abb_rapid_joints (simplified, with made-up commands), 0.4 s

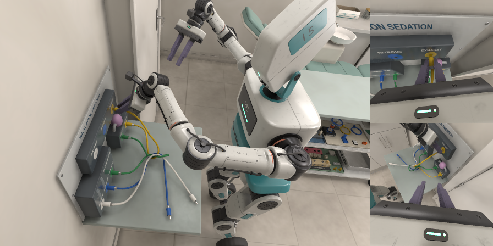R joints 77 77 -31 115 -68 93 -2, 414 -287 373, 45 46 -77, 72 -69 1, 40. L joints 97 2 -84 70 -117 71 69, 641 -97 249, 61 -22 -76, -11 -97 19, 16. Torso joints 360. Base. Camera 481 648 996, -11 -66 -74, -99 6 10
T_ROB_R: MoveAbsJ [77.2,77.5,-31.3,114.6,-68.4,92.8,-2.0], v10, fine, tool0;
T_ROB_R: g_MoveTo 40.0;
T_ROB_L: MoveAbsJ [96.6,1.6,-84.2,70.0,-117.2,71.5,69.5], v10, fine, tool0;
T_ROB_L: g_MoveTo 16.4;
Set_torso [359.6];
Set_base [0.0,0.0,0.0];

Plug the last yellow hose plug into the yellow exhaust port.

T_ROB_R: MoveAbsJ [77.1,77.0,-31.6,114.2,-68.8,92.8,-2.2], v10, fine, tool0;
T_ROB_L: MoveAbsJ [96.1,-0.3,-84.6,64.0,-118.6,68.8,67.4], v60, fine, tool0;
T_ROB_L: g_MoveTo 0.4;
Set_base [-0.1,0.0,0.0];
